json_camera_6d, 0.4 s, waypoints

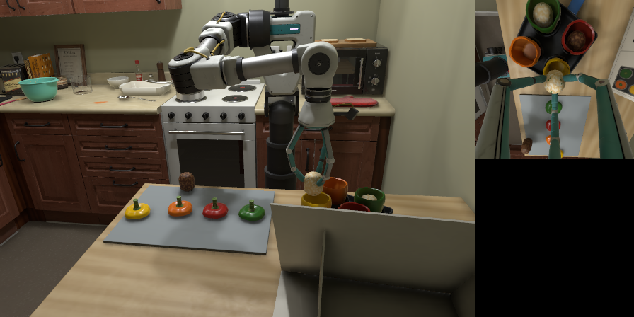R 194 49 885, 4 91 41, -62 35 -71, 39, tips 0 -26 198, 23 14 199, -22 13 199. Base. Camera 544, -4 -91 -40
{"arm": {"position": [0.194, 0.049, 0.885], "rotation": [0.786, 0.225, -0.576, -0.616, 0.349, -0.706], "gripper": 0.039, "thumb": [0.000, -0.026, 0.198], "index": [0.023, 0.014, 0.199], "middle": [-0.022, 0.013, 0.199]}, "base": [0.000, 0.000, 0.000]}

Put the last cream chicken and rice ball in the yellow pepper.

{"arm": {"position": [0.206, 0.052, 0.881], "rotation": [0.792, 0.213, -0.573, -0.609, 0.347, -0.713], "gripper": 0.024, "thumb": [0.000, -0.007, 0.193], "index": [-0.004, -0.001, 0.188], "middle": [0.004, -0.002, 0.189]}, "base": [0.000, 0.000, 0.000]}
